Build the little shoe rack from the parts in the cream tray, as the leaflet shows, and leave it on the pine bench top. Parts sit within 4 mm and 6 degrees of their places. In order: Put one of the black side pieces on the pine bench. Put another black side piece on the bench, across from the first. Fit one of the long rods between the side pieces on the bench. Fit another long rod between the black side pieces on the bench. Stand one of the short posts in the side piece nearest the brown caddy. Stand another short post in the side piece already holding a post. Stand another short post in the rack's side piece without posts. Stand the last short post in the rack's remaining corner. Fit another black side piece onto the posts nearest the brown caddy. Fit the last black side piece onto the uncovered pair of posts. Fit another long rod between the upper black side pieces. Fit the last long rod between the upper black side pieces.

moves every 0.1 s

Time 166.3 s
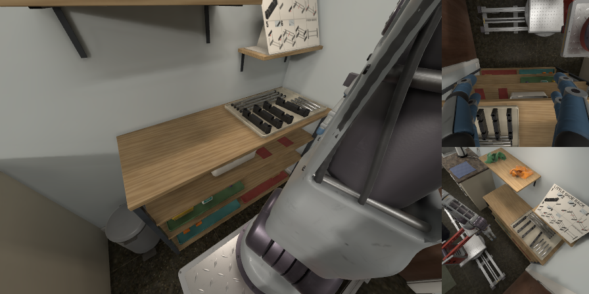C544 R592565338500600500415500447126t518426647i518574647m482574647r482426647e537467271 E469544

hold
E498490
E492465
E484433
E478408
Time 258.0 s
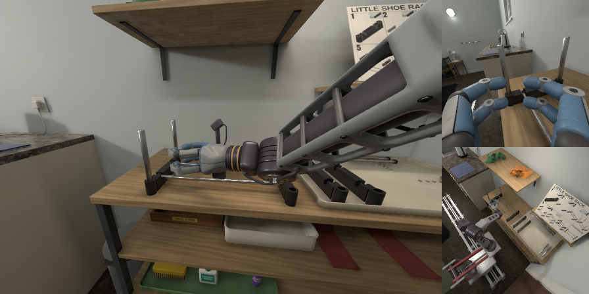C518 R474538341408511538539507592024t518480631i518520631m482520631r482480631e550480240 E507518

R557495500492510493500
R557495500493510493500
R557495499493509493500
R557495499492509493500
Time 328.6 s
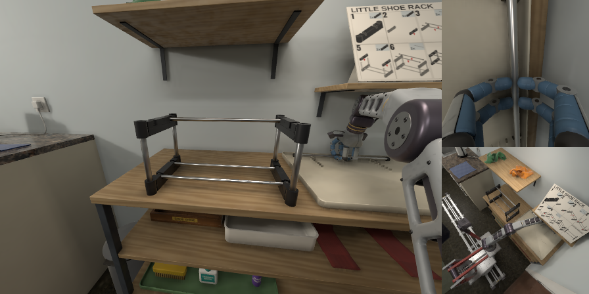C518 R636566410504594535511465593007t518488630i518511629m482512630r482489630e589516307 E507518

R500500499505500500500i500495498m500495498r500505497
R500497498509500499500t500503499i500494498r500506497
R500493497513500499500t500504498i500493497m500493497r500507497
R499490490516500498500i500492496m500492496r500507496
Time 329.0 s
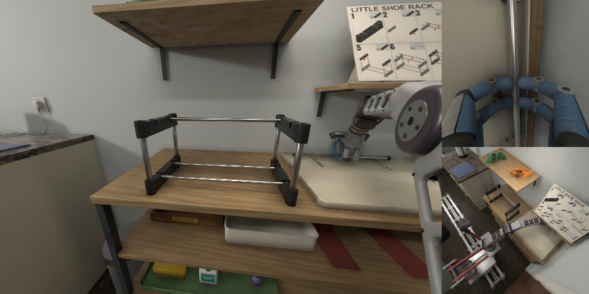C518 R636565410505590544510455589007t518489630i518511630m482512630r482489630e587510301 E507518

R497486480517500498500t500505497i500492495m500492495r500508495
R495484465515500498500i500491495m500491495r500509495
R493485452513500498500r500510495
R491483445510500499500
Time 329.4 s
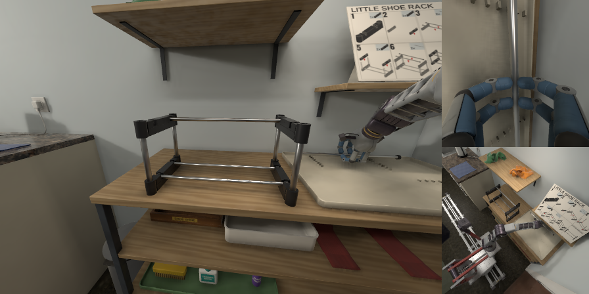C518 R635560401507579561509439579006t518489630i518511630m482511630r482489630e580495282 E507518

R490481444508500499500
R489476447505500500500
R486470450
R485464455
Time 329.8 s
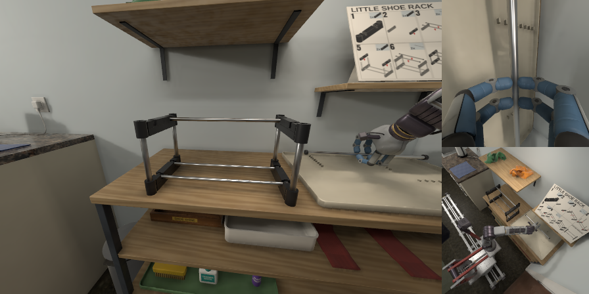C518 R630550377508572569508431571006t518489630i518511630m482511630r482489630e570485261 E507518

R485460459497500500500
R485458462496500500500
R484457462496500501500
R484456462496500501500
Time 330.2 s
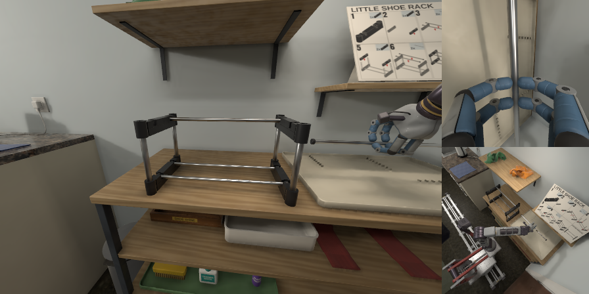C518 R624534360507574567509433574006t518489630i518511630m482511630r482489630e559481247 E507518

R484457462496500501500
R482458463496500500500
R480458464496500500500
R471463470496499501500
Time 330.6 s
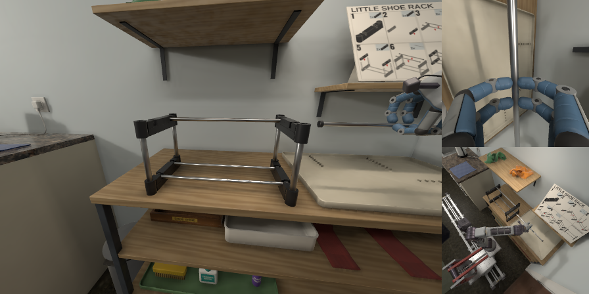C518 R617517345508577563509437577006t518489630i518511630m482511630r482489630e550480237 E507518

R459471479496499501500
R448482490496500501500
R443491500497500500500
R441498506497500501500
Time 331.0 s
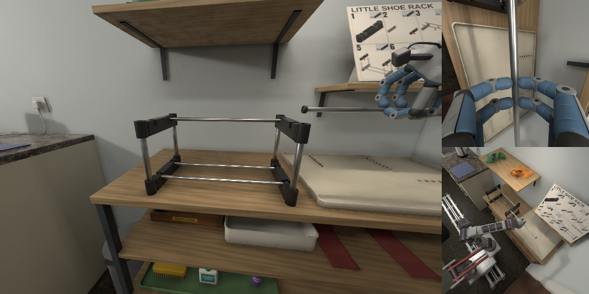C518 R598509339507581559509441580006t518489630i518511630m482511630r482489630e544481227 E507518

R440499508
R440499508498499501500
R440500508498499500500i500490494m500491494r500509495
R440500508498499500500
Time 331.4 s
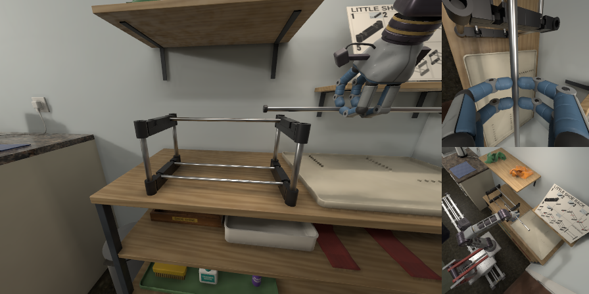C518 R574509342507582556509443582006t518489630i518511630m482511630r482489630e546482220 E507518

R440499508498500501500
R440499508498500501500
R440500508498500501500
R440501507498499501500
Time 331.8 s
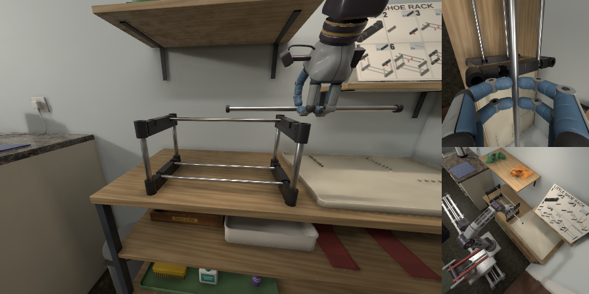C518 R551509344507584554509446583006t518489630i518511630m482511630r482489630e551481221 E507518

R440500507498499501500
R440500507497499501500
R440500508
R442502508498500501500
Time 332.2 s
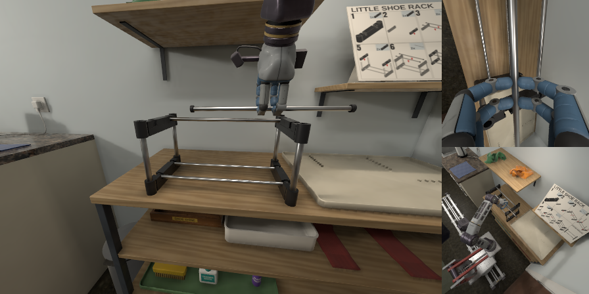C518 R527509347506586551509449585006t518489630i518511630m482511630r482489630e553480230 E507518

R446503506
R452504506499500501500
R458504505
R464505505
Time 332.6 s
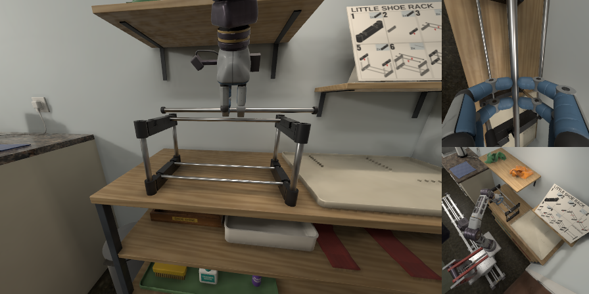C518 R507510349506587550510450586006t518489630i518511630m482511630r482489630e549480240 E507518

R470504503
R480503502
R490501501
hold
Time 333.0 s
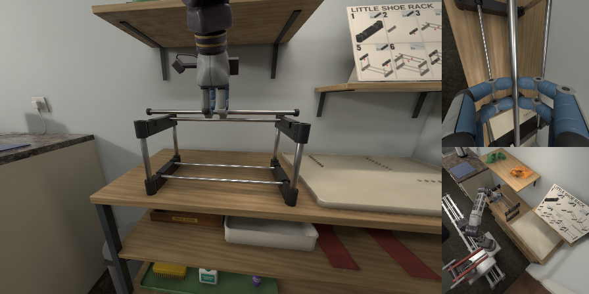C518 R498511350505587550510450586006t518489630i518511630m482511630r482489630e546481244 E507518

hold
hold
R501501499
R500502499500501500500
R499503498500502500500
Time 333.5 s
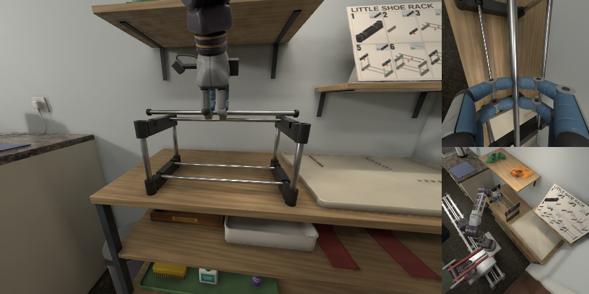C518 R498512350505587550510450586006t518489630i518511630m482511630r482489630e546481244 E507518

R498504498500503500500
R499504498
R499503498500502500500
R499504498500502500500
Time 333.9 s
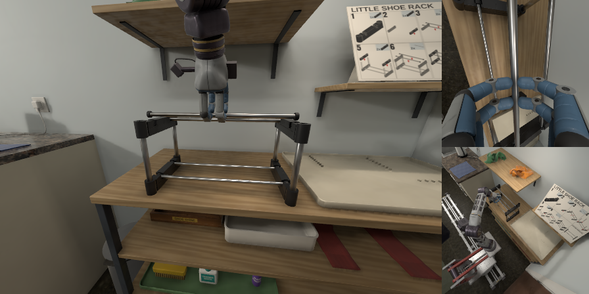C518 R498513349507587550513450586006t518489630i518511630m482511630r482489630e546481244 E507518

R499505499
R500506500
R500506500
R500500500
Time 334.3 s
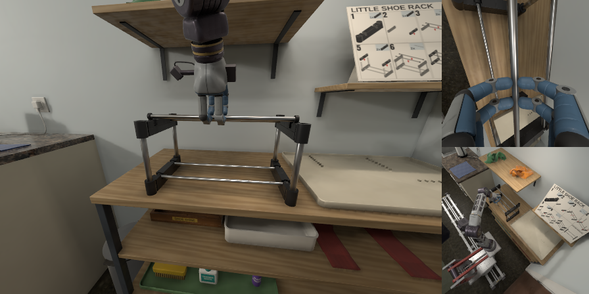C518 R498515349508586550514450585006t518489630i518511630m482511630r482489630e546481243 E507518

hold
hold
hold
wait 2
R500496500
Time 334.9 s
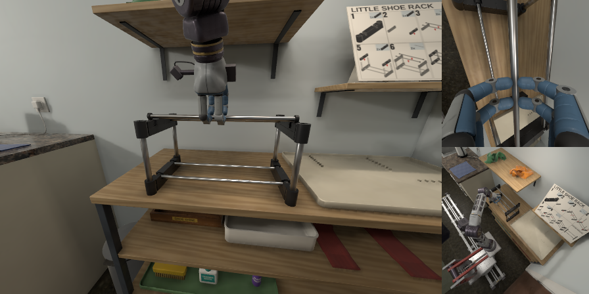C518 R498515349508587550514450585007t518489630i518511630m482511630r482489630e546481243 E507518

R500493500
R501493501500499500500
R501495502500497500500
R502496503500496500500
